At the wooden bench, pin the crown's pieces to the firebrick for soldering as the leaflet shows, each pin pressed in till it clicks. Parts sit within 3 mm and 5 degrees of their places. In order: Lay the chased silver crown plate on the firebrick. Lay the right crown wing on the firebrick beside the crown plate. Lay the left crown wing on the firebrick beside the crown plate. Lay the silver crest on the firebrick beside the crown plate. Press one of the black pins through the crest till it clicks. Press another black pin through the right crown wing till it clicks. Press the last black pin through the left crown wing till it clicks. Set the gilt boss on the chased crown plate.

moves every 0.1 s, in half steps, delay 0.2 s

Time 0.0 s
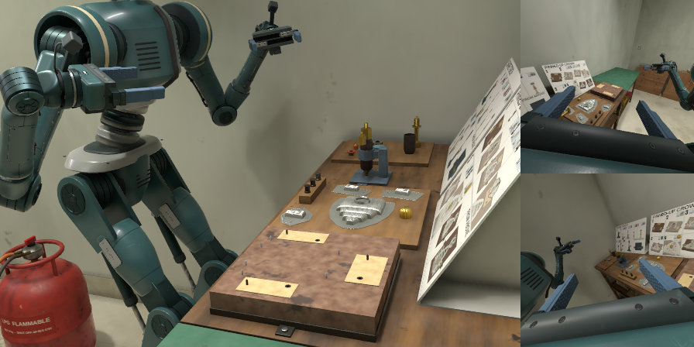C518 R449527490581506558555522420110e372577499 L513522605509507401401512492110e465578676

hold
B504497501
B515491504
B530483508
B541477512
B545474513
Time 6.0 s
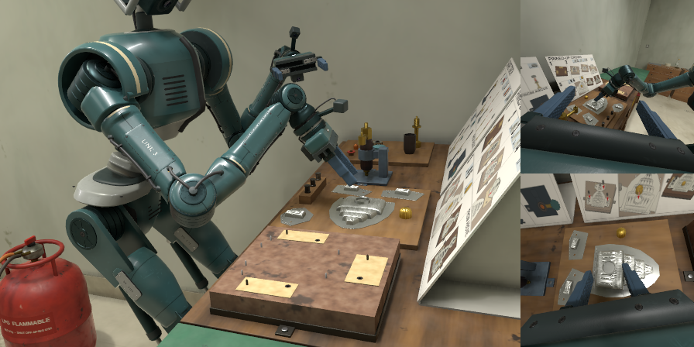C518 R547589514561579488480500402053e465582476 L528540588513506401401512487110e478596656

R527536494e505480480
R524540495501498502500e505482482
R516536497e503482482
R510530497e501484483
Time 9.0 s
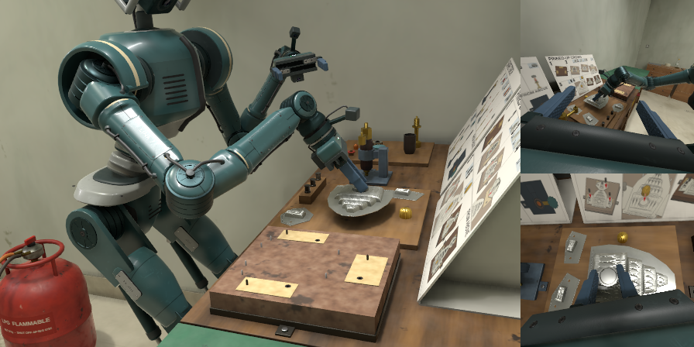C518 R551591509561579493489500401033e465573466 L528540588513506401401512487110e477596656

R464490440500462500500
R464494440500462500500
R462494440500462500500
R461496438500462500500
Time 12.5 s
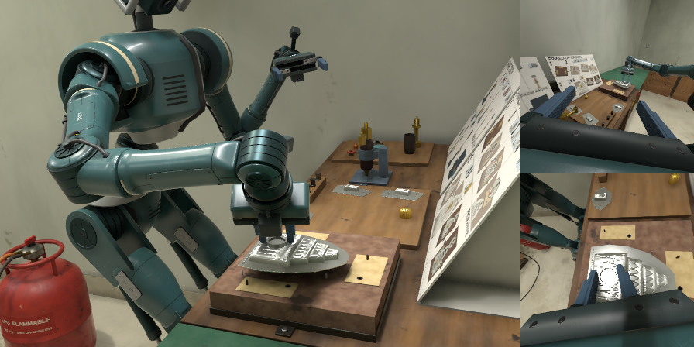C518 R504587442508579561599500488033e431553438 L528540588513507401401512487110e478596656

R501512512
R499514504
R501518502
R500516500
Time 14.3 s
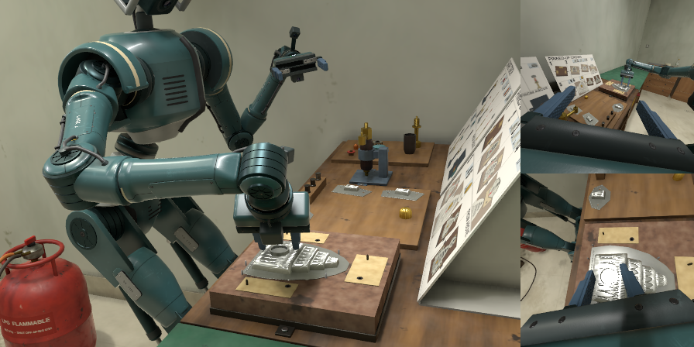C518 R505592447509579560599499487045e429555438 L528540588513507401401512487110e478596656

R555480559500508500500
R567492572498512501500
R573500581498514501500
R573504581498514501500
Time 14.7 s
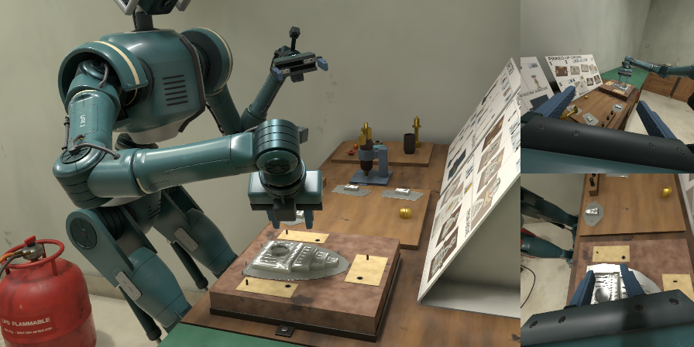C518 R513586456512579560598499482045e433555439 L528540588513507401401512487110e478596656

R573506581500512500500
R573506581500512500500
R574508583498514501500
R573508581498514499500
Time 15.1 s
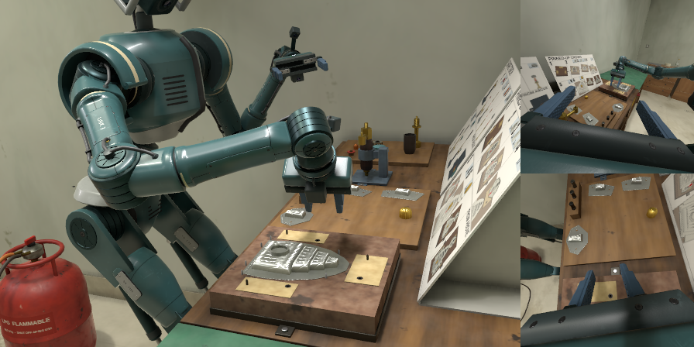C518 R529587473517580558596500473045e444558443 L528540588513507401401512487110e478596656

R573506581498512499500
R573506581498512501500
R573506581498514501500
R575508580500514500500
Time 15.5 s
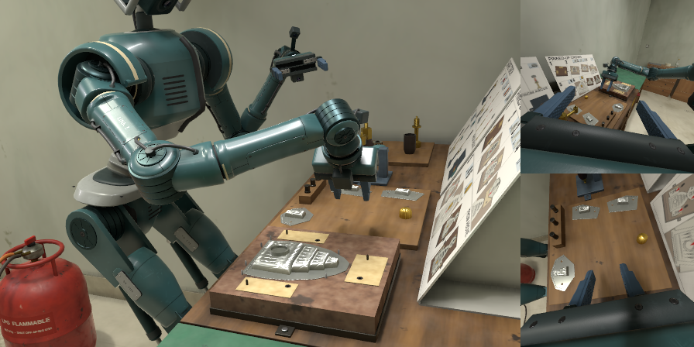C518 R544589490521581555593500464045e457560450 L528540588513507401401512487110e478596656

R573506581500514500500
R571508579498514501500
R568508576498512499500
R564510571498510499500
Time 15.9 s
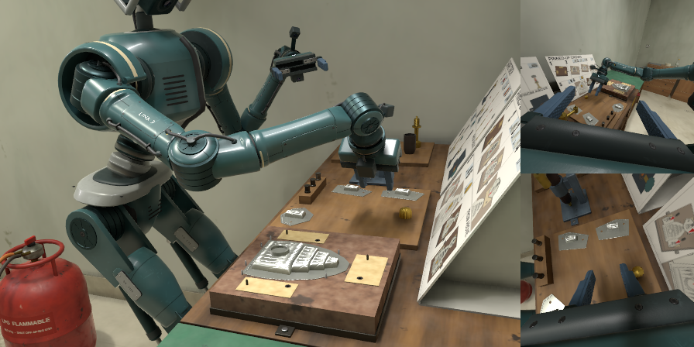C518 R560590507526581552589501455045e471559462 L528540588513507401401512487110e478596656

R558510562499510498500
R547514553500508500500
R535518540500506500500
R520518525
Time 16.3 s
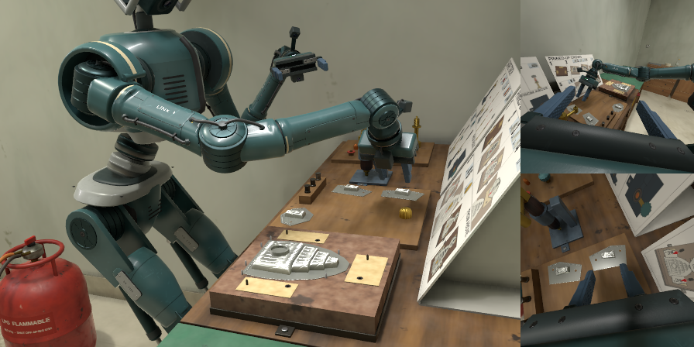C518 R573592521530582550586500449045e482556476 L528540588513507401401512487110e478596656

R510514514
hold
hold
hold
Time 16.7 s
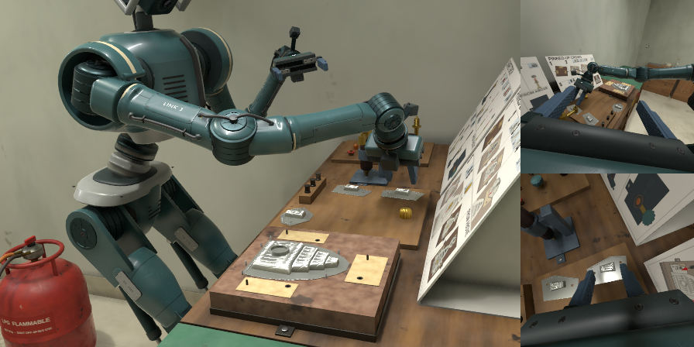C518 R577595526530582549585500447045e486555484 L528540588513507401401512487110e478596656

hold
hold
R502510506500500500505
R506518513
R508526519498502501500
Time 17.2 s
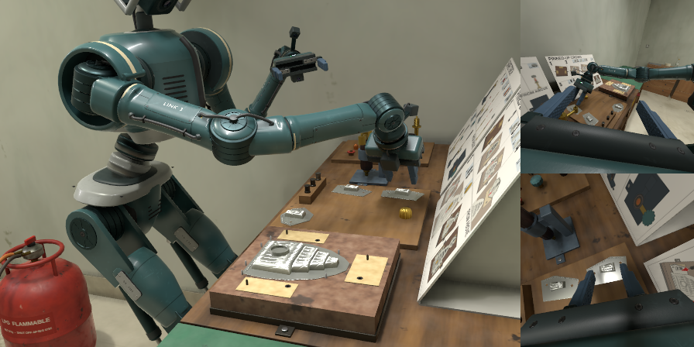C518 R577595526531582549585500447047e486555484 L528540588513507401401512487110e478596656

R508528519
R506526513
R504520505
R501512502
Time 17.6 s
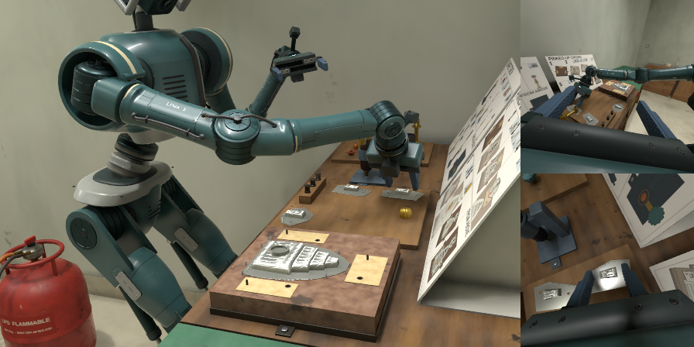C518 R578601529531582548584500446050e487556488 L528540588513506401401512487110e478596656

R500506500
R500502500
hold
hold
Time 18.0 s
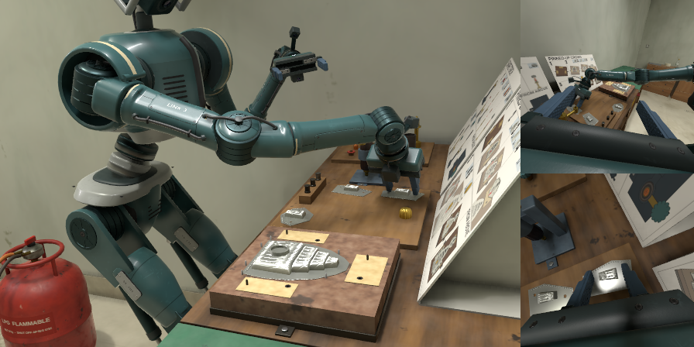C518 R579603530531582548584500446050e488557489 L528540588513507401401512487110e478596656

R500500500500500500460
R500500500500500500460
R500500500500500500460
R500500500500500500464
hold
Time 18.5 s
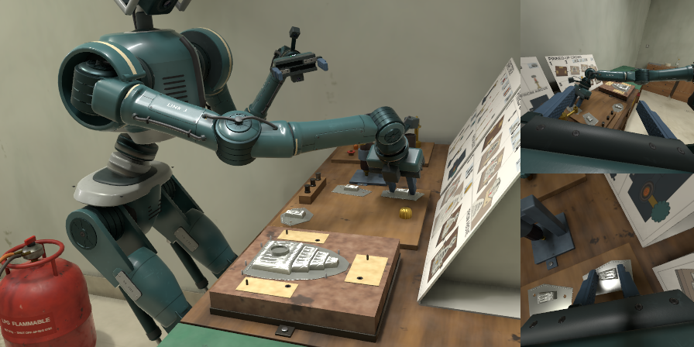C518 R579603530531582548584500446033e488557489 L528540588513507401401512487110e478596656

hold
R500490500
R500474500500502500500
R495458491500508500500
R488450479500518500500
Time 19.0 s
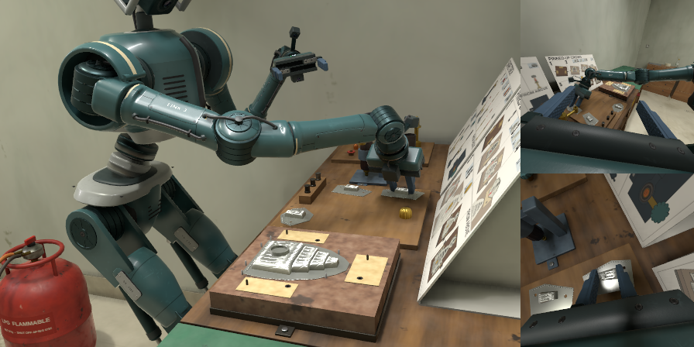C518 R579602530531582548584500446031e488557489 L528540588513507401401512487110e478596656

R480452468500528500500
R476462461500534500500
R473476458501536502500
R473486456501538502500
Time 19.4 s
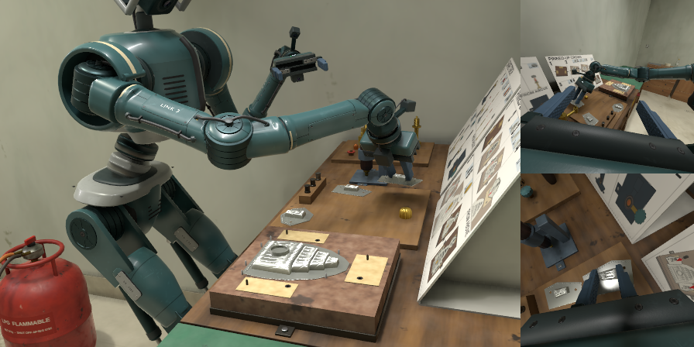C518 R576592525538582543575499434031e484556480 L528540588513506401401512487110e478596656

R471490456500538500500e464514454
R471494456500540500500
R471496456501540502500
R473496456501538502500
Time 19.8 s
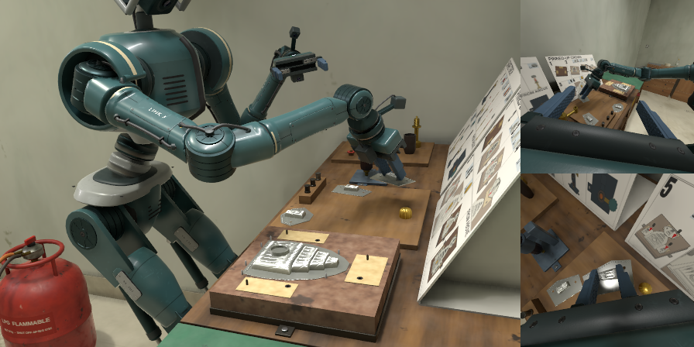C518 R569589516548582531555500416031e477558468 L528540588513506401401512487110e478596656

R470496455498538501500
R470498455498540501500
R470498455500540500500
R470496455500538500500
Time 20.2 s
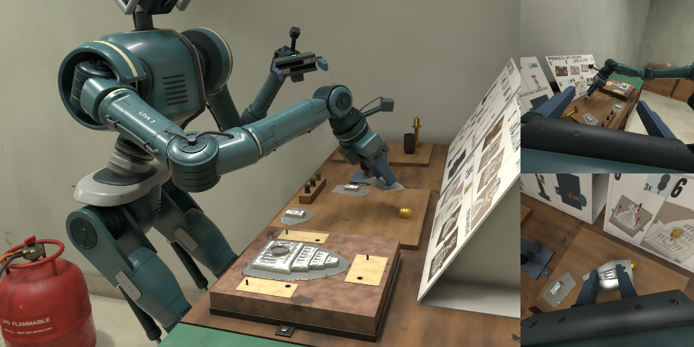C518 R563588507555582516529500404031e470559461 L528540588513506401401512487110e477596656

R468496455500538500500
R468496455501538502500
R468498455501540502500
R468496455498540501500
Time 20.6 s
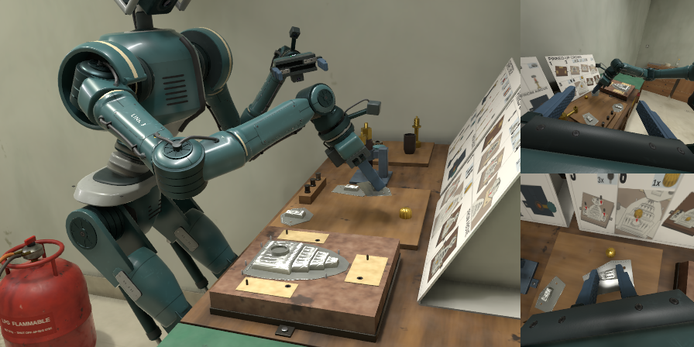C518 R556588497557582501501500400031e465560457 L528540588513506401401512487110e477596656

R468498453498540501500
R468496455500538500500
R466496456500538500500
R466496456498538501500
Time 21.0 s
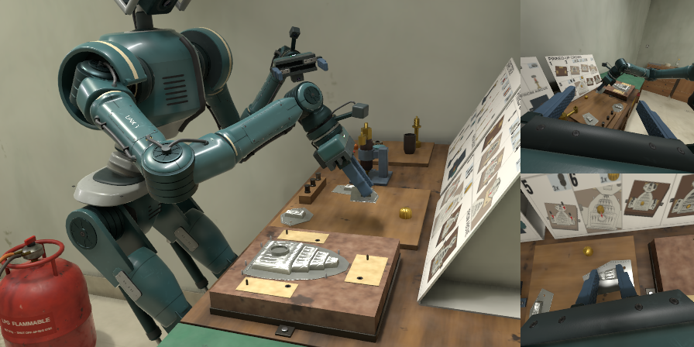C518 R550587488555582485473500404031e461561454 L528540588513506401401512487110e477596656

R466496454498538501500
R466496456500538500500
R464498456501540502500e491492490
R464498456499540502500e493474483
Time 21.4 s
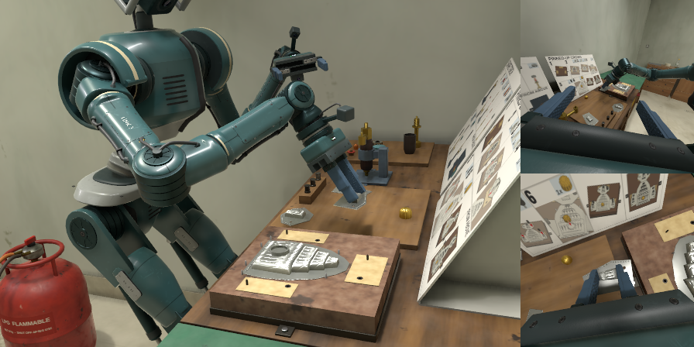C518 R542586478549582470448500415031e458561452 L528540588513507401401512487110e477596656

R464496456498538501500e491462478
R464496456500538500500e489458476
R462496457500538500500e490458480
R462496457500540500500e491458482
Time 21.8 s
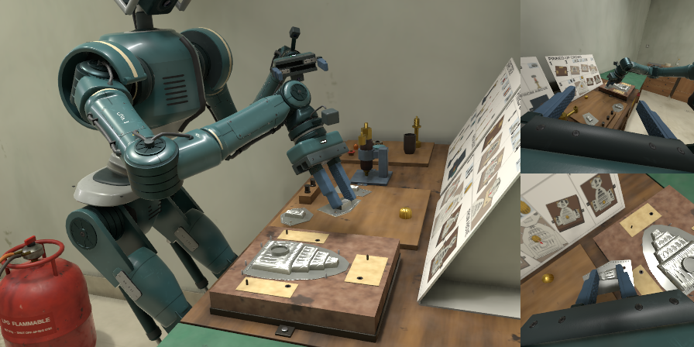C518 R535585469538582458426500433031e456557448 L528540588513507401401512487110e477596656

R463496459500540500500e491460484
R463496459501540502500e492468488
R462496457501538502500e490470488
R463496459498538501500e490466488
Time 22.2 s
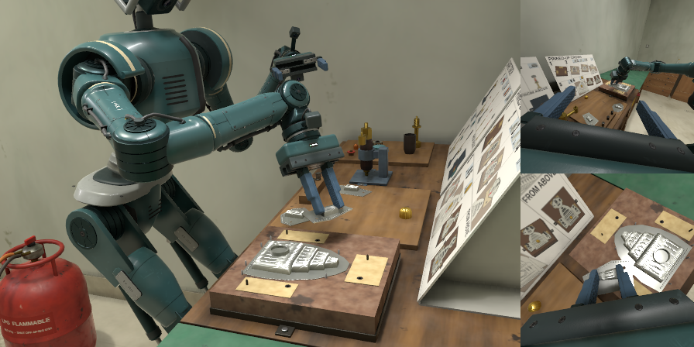C518 R527585460525582449410501457031e453548444 L528540588513507401401512487110e477596656

R463496459498538501500e490460488
R463496459500538500500e488462489
R461496459500538500500e487474491
R461498459500540500500e487472491
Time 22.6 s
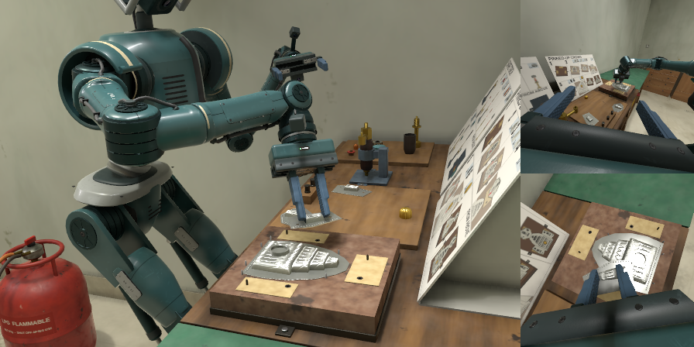C518 R519584452510582444401500483031e451541442 L528540588513507401401512487110e477596656

R461500459500540500500e488468493 Le498498499
R462502457500538500500e485468492
R463502459500536500500e485474492
R464510461498534501500e486492494
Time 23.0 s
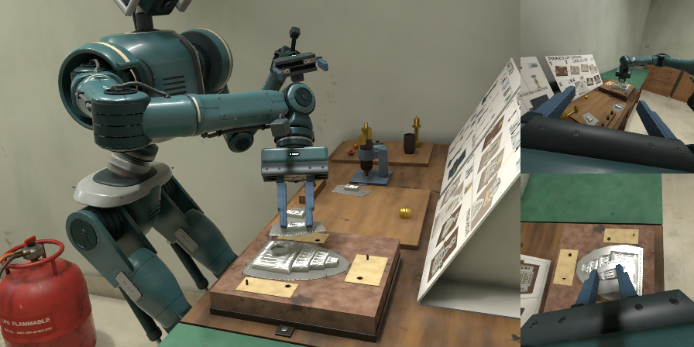C518 R511584443494582443401501512031e448535440 L528540588513506401401512487110e478597657

R468514463498528501500
R474520468501522502500
R482522474500514500500
R491522482
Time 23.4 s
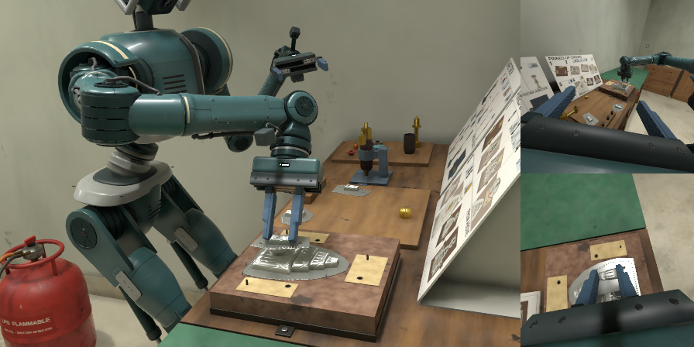C518 R504586435481582446406501534031e445532438 L528540588513507401401512487110e477596656

R495516491
R497508497
hold
hold
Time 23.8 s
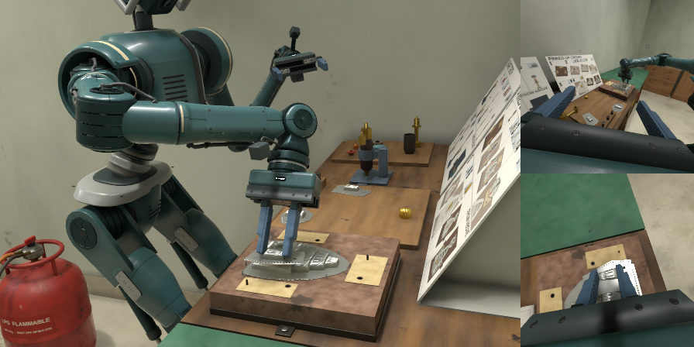C518 R502590432479582447408501538031e443534438 L528540588513507401401512487110e477596656

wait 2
R496502485
R489504470
R484508461502500499500
R487510462
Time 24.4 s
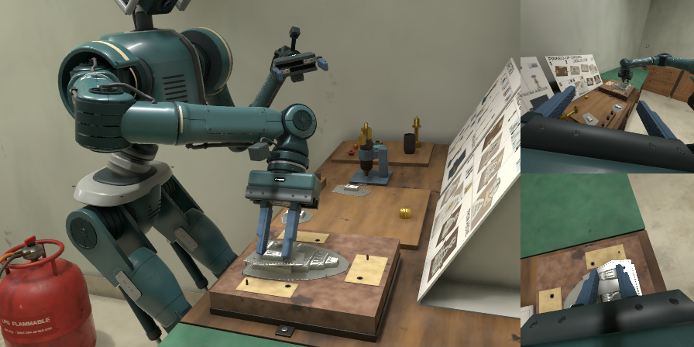C518 R501590431479582447407501538031e442534438 L528540588513506401401512487110e477596656

R490512474
R496512487
R498514494
R499516498
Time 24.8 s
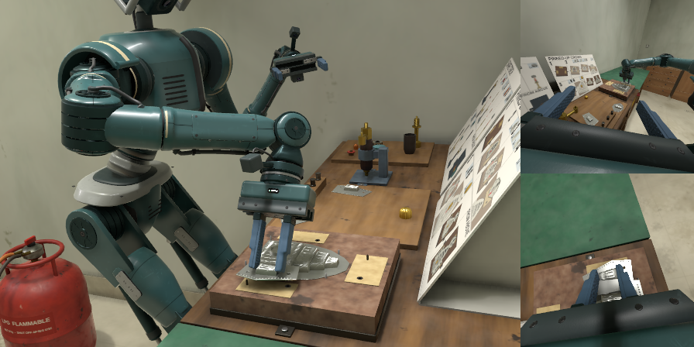C518 R499592424479583448407501538031e438534436 L528540588513507401401512487110e477596656

R500516500
R500512500
hold
hold
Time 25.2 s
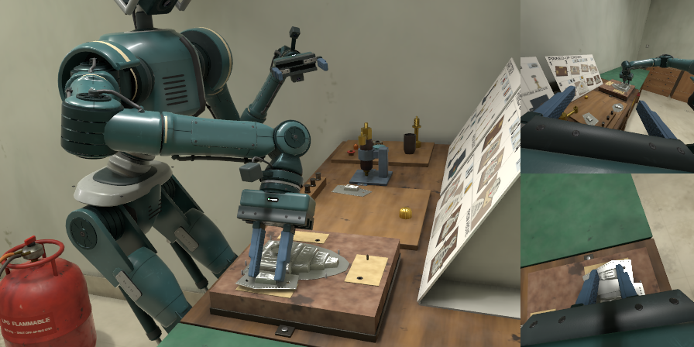C518 R498596423479582447407501538031e438536436 L528540588513507401401512487110e477596656

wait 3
R500500500500500500510
R500500500500500500507
hold
hold
